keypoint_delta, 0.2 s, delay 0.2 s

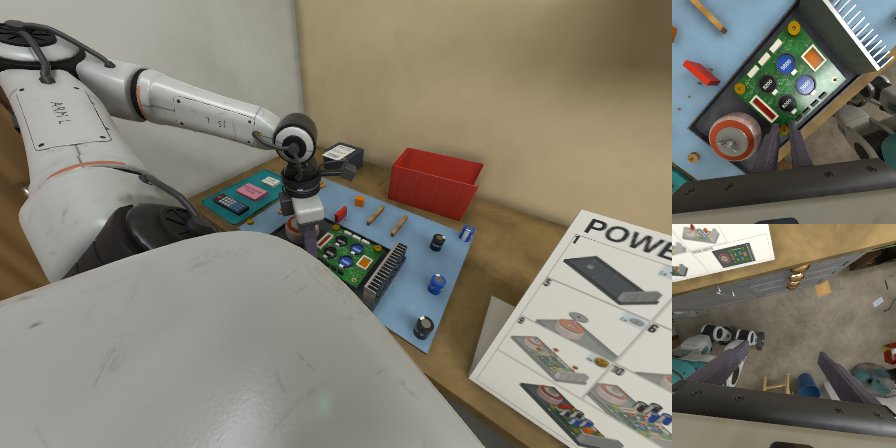R 396 225 -324, 0 100 0, 54 0 -84, 128. L -60 392 348, 0 100 0, 29 0 -96, 17. Base. Head 58 42. Camera 441, 0 67 74, 100 0 0

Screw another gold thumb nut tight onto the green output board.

R500500500 L499501500504500486496500514 B500500500 E499500
